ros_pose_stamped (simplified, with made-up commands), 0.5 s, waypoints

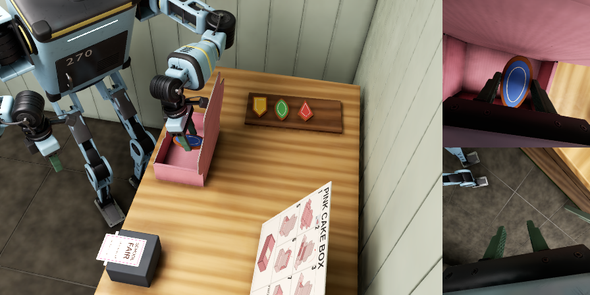R 405 -298 162, 0 0 -100, 100 0 0, 40. L 551 68 120, 19 17 -97, 64 -77 -1, 55. Base. Camera 1291 -403 1118, -50 40 -77, 63 78 -1
right_pose: {position: {x: 0.4054, y: -0.2983, z: 0.1618}, orientation: {x: 0.708, y: 0.706, z: 0.002, w: 0.001}}
right_gripper: {position: 0.0400}
left_pose: {position: {x: 0.5507, y: 0.0684, z: 0.1199}, orientation: {x: -0.933, y: -0.336, z: -0.120, w: 0.046}}
left_gripper: {position: 0.0555}
base: {forward: 0.0000, left: 0.0000, turn_left: 0.000}

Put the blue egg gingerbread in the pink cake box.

right_pose: {position: {x: 0.4053, y: -0.2983, z: 0.1618}, orientation: {x: 0.708, y: 0.706, z: 0.002, w: 0.001}}
left_pose: {position: {x: 0.5466, y: 0.0669, z: 0.0585}, orientation: {x: -0.933, y: -0.336, z: -0.119, w: 0.046}}
left_gripper: {position: 0.0517}
